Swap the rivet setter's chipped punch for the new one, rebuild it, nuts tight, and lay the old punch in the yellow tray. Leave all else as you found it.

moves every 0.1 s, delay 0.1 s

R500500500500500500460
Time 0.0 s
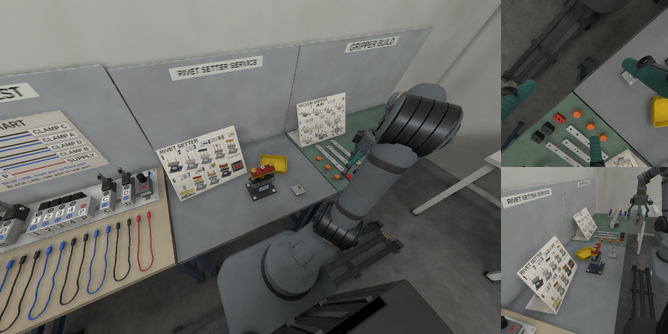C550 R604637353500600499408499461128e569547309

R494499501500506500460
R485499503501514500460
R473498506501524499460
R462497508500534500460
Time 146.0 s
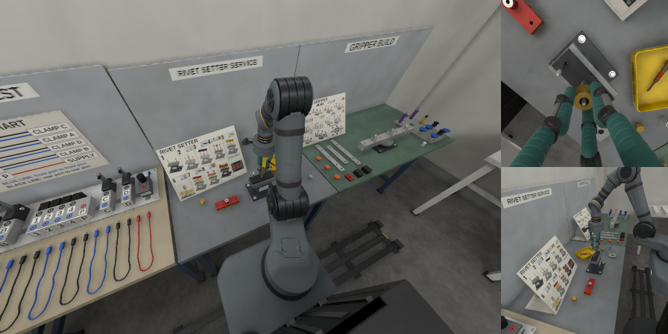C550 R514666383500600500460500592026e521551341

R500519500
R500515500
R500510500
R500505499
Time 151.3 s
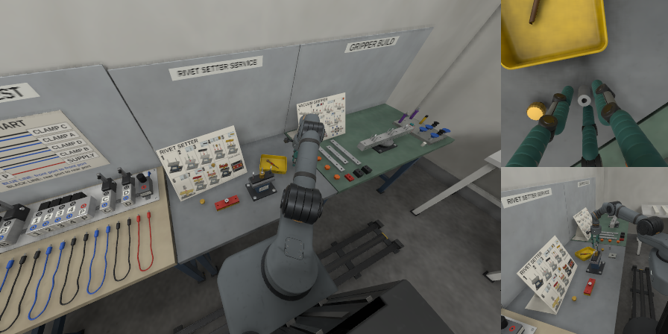C550 R572702429500600500460500592033e556604378

hold
hold
hold
hold
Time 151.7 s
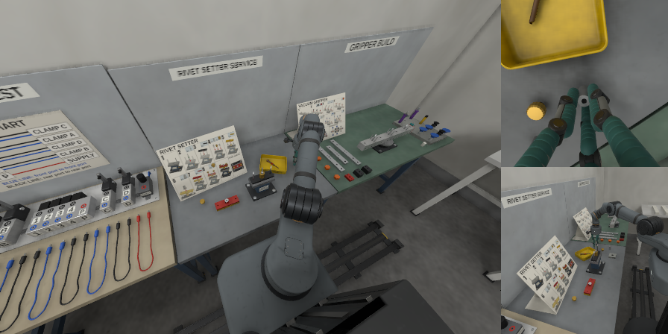C550 R572702429500600500460500592017e556604378

hold
hold
hold
hold
R500491500
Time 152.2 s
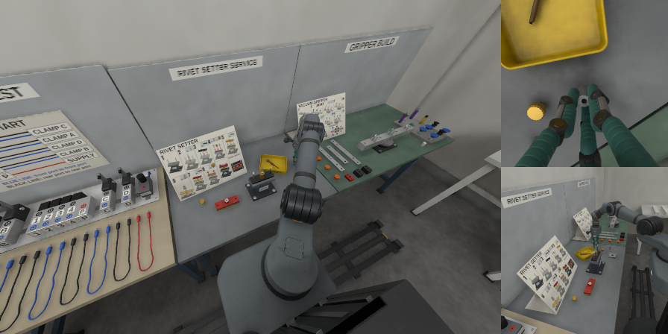C550 R572702429500600500460500592016e556604378

R499481500
R499472499
R500466499
R499459499
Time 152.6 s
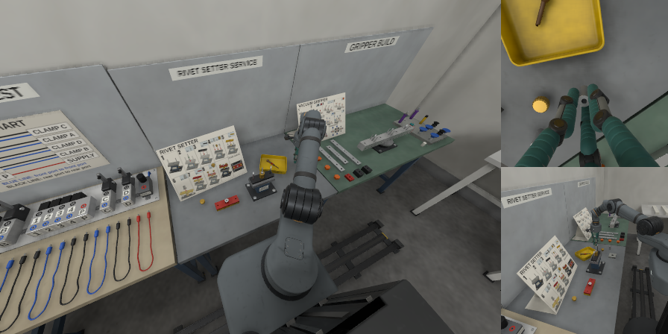C550 R572695429500600500460500592016e556599377

R497454497
R491452493
R485452488
R476456483
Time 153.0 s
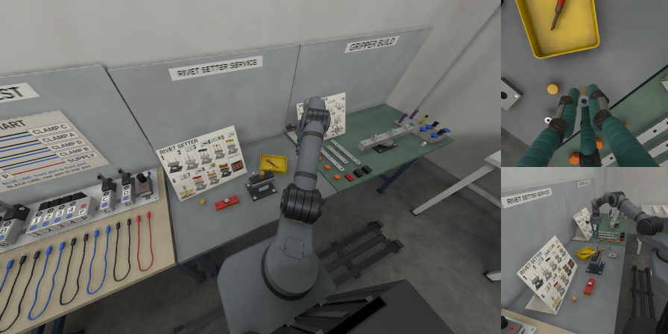C550 R570675428500600501460499592016e554586373

R470463477e483461477
R464473473e481463475
R461481470
R458487469
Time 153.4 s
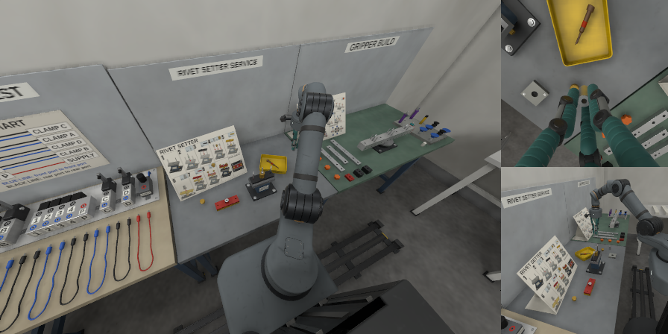C550 R558659419500600501460499592016e546569363

R456491468
R456493467
R457493467
R457493468
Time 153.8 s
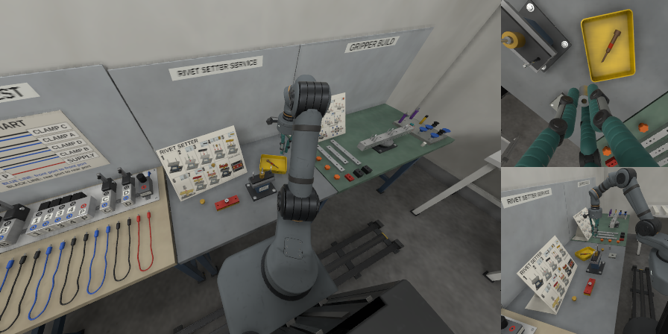C550 R539654406500600501460499592016e536557351

R456493468
R456493468
R457493468
R458494468
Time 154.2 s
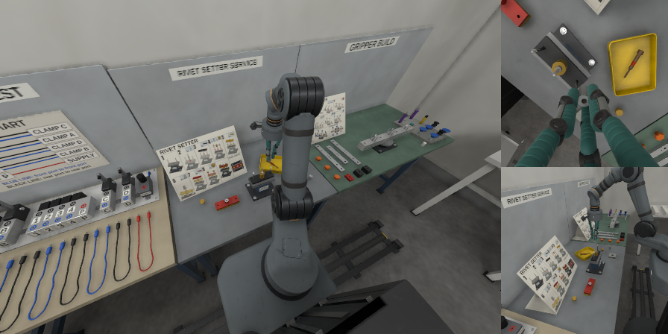C550 R520651392500600501460499592016e525550339

R460496470
R471504479
R483512488
R493510495
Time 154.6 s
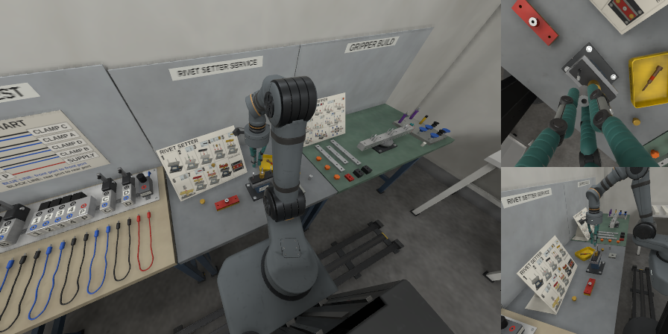C550 R504650380501600501460500592016e518547330

hold
hold
hold
R500507501
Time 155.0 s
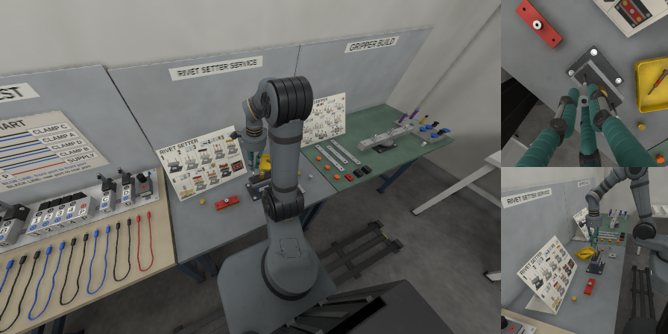C550 R502652378500600500460500592016e517547330

R501513501
R500513501
R500510501
R500512500
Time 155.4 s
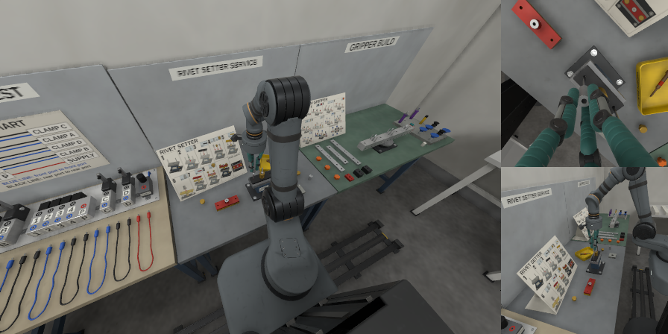C550 R502657379500600500460500592016e516548333

R500515500
R500519500
R500521500
R500521500
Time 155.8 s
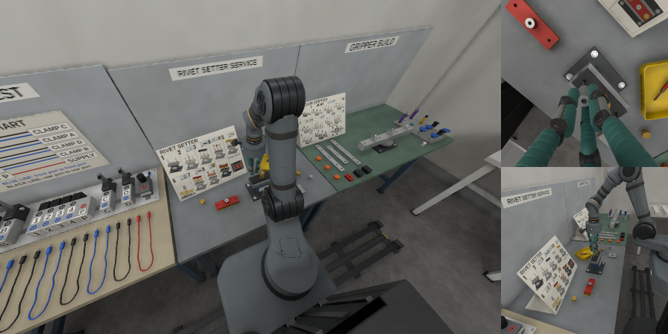C550 R502662379500600500460500592016e514549337

R500520500
R500515500
R500510500
R500505500
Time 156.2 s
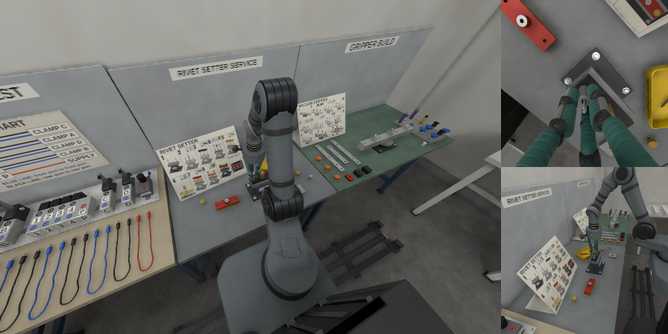C550 R502672379500600500460500592016e513552343

hold
hold
R500503500500500500517
hold
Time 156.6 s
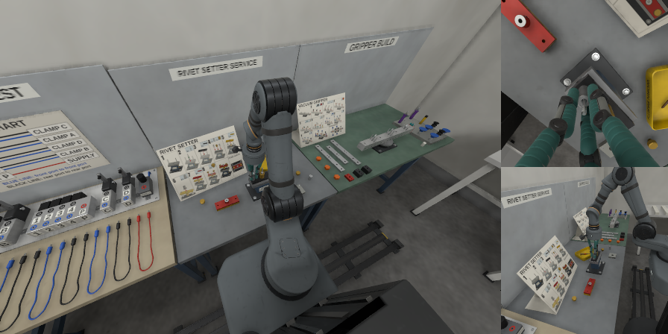C550 R502673379500600500460500592016e512552344

hold
hold
hold
hold
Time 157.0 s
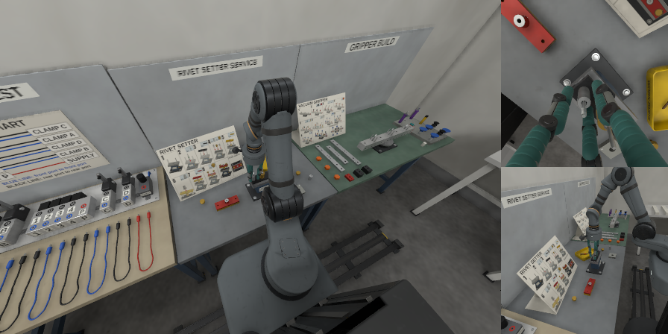C550 R502673379500600500460500592033e512553344

R500497500
R500491500
R500482500
R500475500e509493483
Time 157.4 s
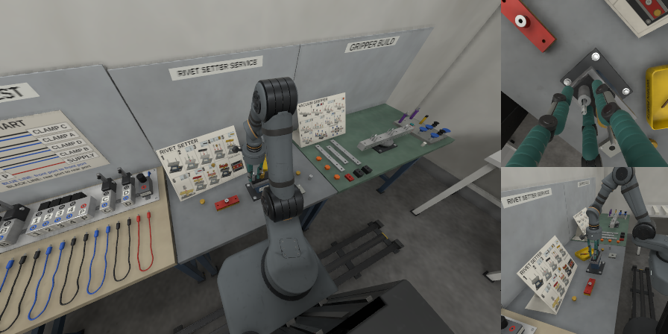C550 R502672379500600500460500592033e513552342

R500471500
R501469499
R509473502
R523482506
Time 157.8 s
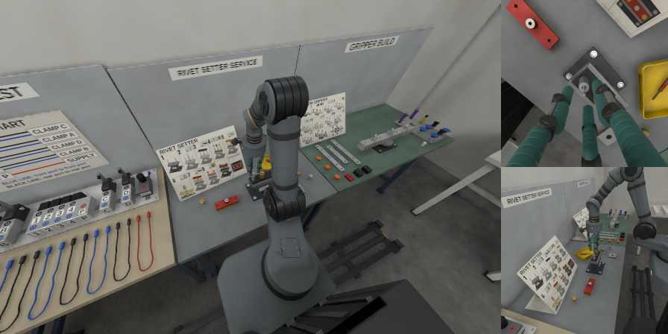C550 R502659379500600501460499592033e516548334

R538492510
R548501513
R551506513
R551507513
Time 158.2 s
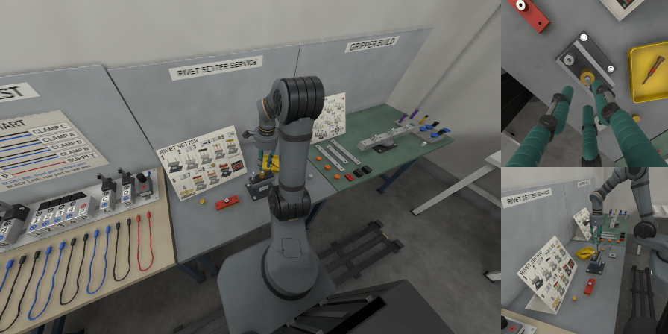C550 R514654382500600500460500592033e525548333

R552506514
R552506513
R552507513
R552507513
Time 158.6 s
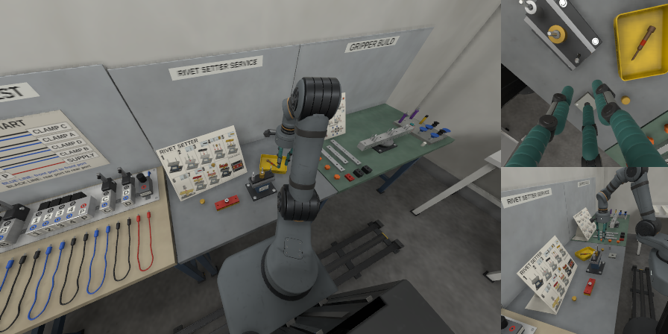C550 R540657388499600500460500592033e537550339

R552507513
R552507513
R550510513
R549516513
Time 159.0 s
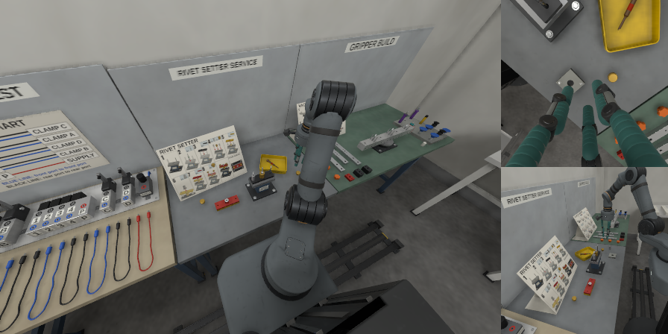C550 R563661394499600499460500592033e550555346

R545525512
R539533511
R529541508
R520547506
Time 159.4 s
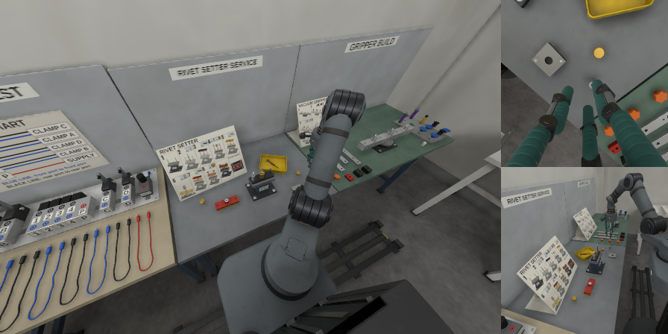C550 R582671399499600499460500592033e563565354

R511544504
R504536503
R500523501
R499510500
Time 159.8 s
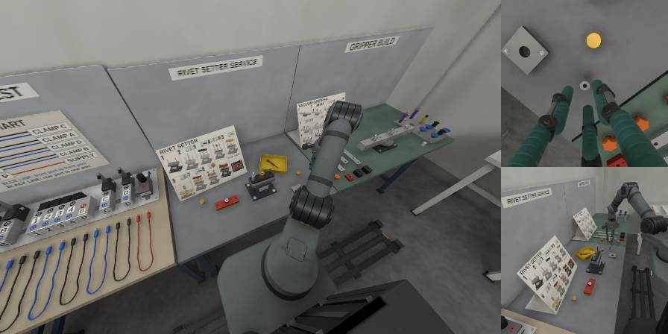C550 R589690400499600499460500592033e570577361

R499502500501500499500
hold
hold
R501506501
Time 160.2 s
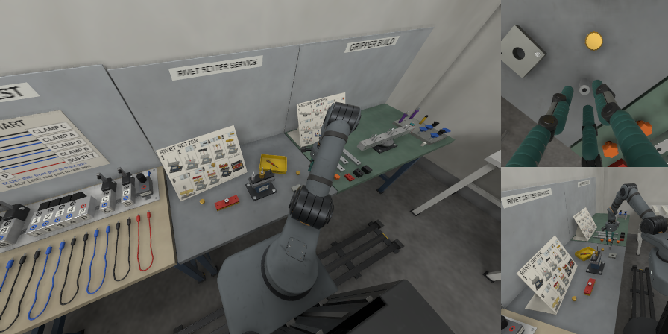C550 R589692400500600500460500592033e570578362

R501513500
R501517500
R500516500
R500514500
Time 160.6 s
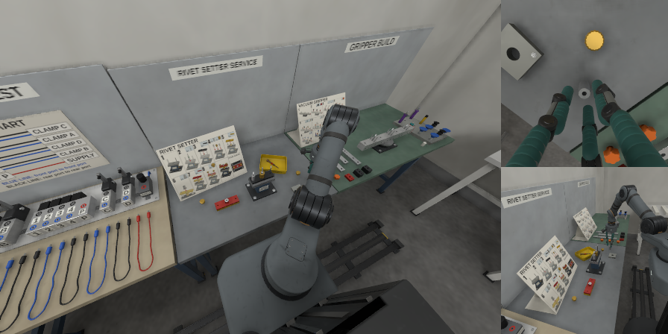C550 R589697400500600500460500592033e570581363

R500510500
R500505500
hold
hold
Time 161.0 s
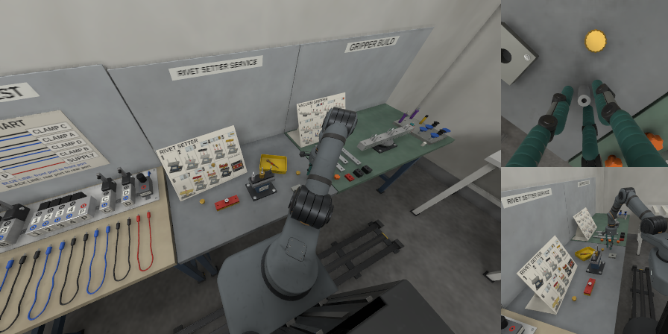C550 R589702400500600500460500592033e571584365

R500500500500500500475
hold
hold
hold
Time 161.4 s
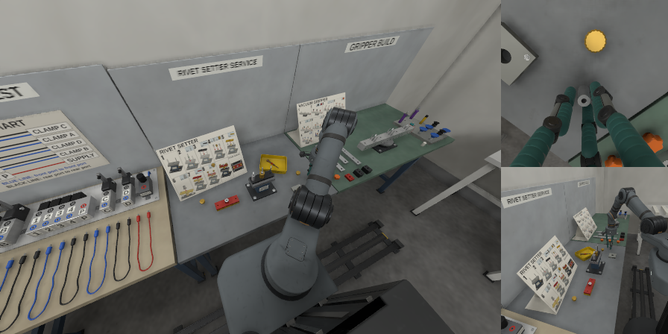C550 R589702400500600500460500592022e571584365

hold
hold
hold
hold
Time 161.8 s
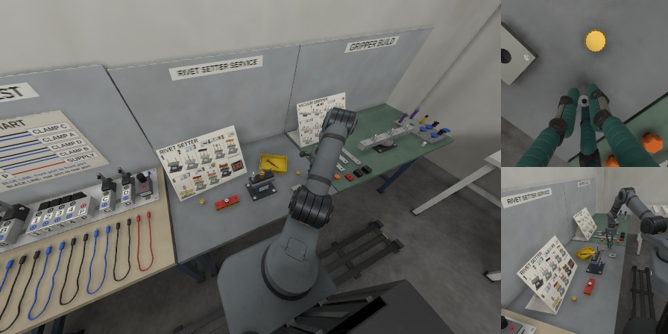C550 R589702400500600500460500592016e571584365

hold
hold
R500491500
R500481500
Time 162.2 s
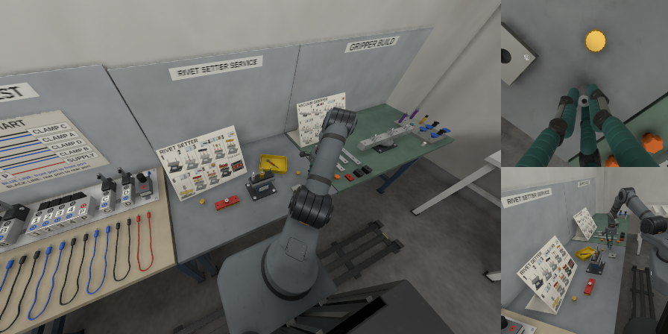C550 R589701400500600500460500592016e571584365

R500472499
R498467499
R489466498
R478469496499500500500
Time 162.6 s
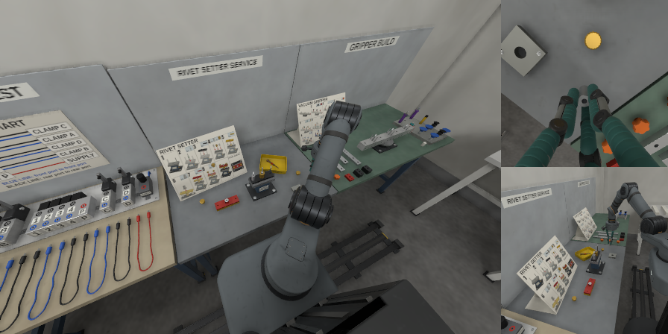C550 R588688400500600501460499592016e569576361

R467472494e478476488
R460474492
R458475491
R457476492
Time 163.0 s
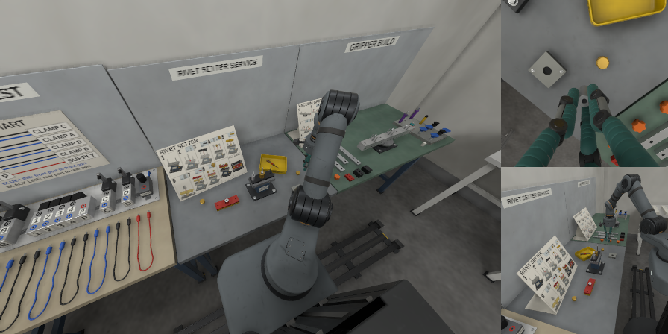C550 R574676397501600501460500592016e559565355

R457476493
R457475492
R457475492
R457476492
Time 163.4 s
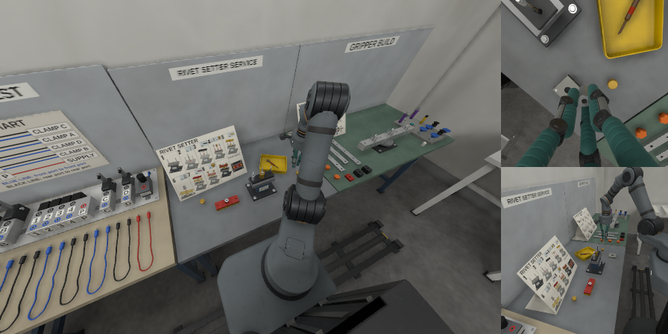C550 R555665394501600501460500592016e546556348

R458476492
R458475492
R459476492
R461479493
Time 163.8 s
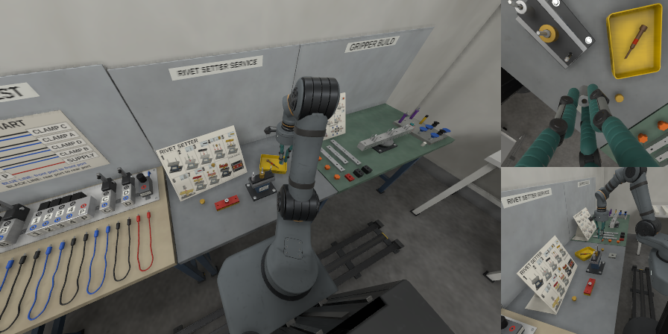C550 R536654390501600501460500592016e535551340

R472492495
R483505497
R492507499
hold
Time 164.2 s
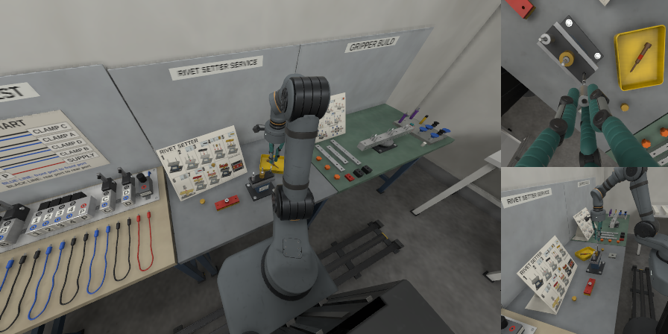C550 R525652388501600500460500592016e528549337

R500500500
hold
R501501500
R500506500
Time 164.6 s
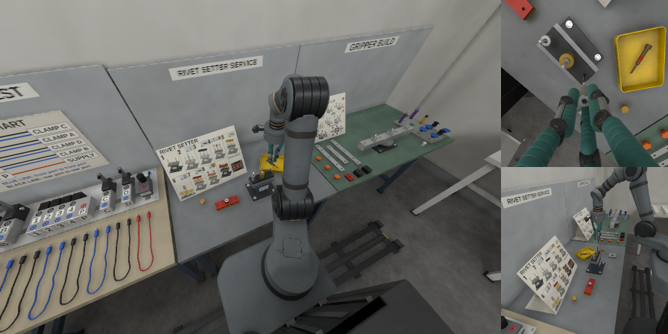C550 R525652389500600500460500592016e528549337

R500512499
R500513500
R500511500
R500512500
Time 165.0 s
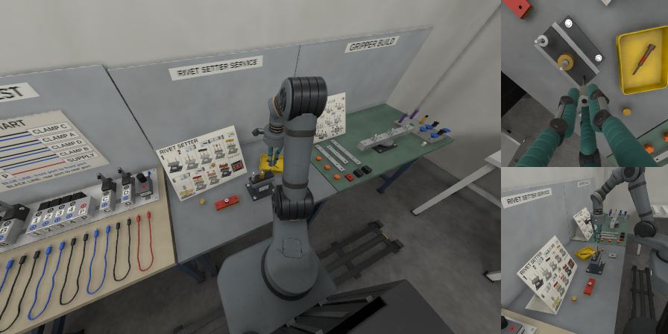C550 R525657388500600500460500592016e528550339

R500515500
R500519500
R500521500
R500521500
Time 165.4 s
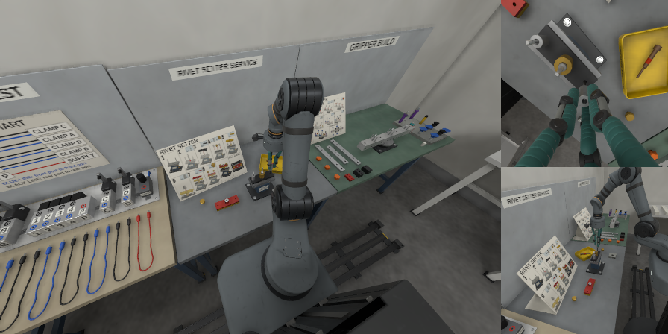C550 R525664388501600500460501592016e527552343

R500519500
R500515500
R500511500
hold
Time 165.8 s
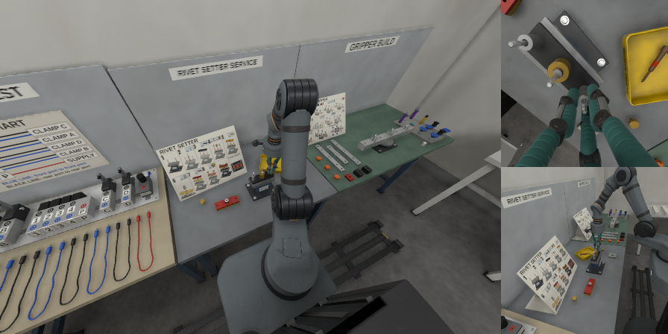C550 R525672388500600500460500592016e527554348

R500502500
hold
hold
R500503500500500500517
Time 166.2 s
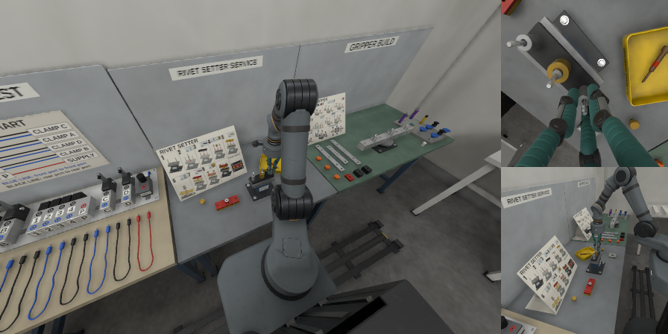C550 R525672389500600500460500592016e527555349

hold
R500502500
hold
hold
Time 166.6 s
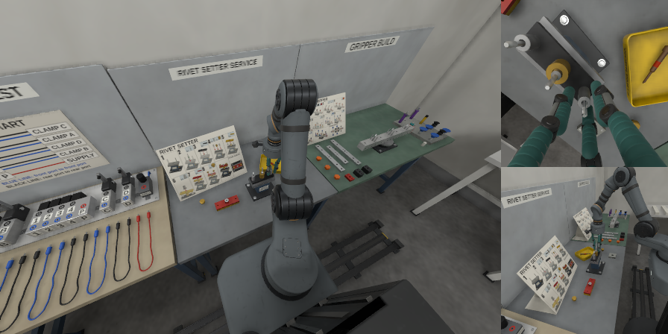C550 R525673388500600500460500592033e527555349

hold
R500497501
R500491500
R500482500
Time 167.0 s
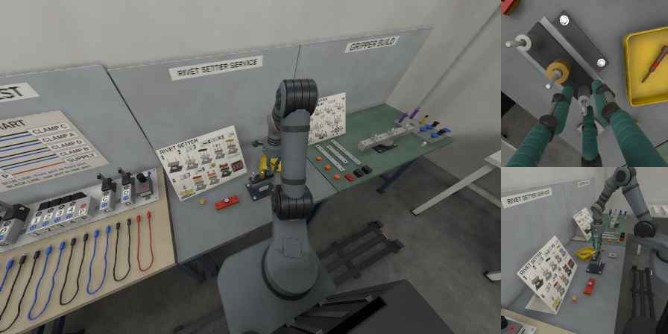C550 R525672388500600500460500592033e527555348

R500475500
R500471499e505491483
R500470500
R493474495499500500540
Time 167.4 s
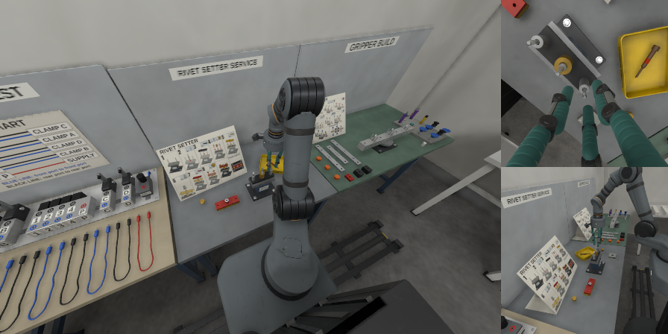C550 R525661388501600501460500592033e528551342

R479483488499500500540
R465494481500500500540
R456503476500500500538
R453508474
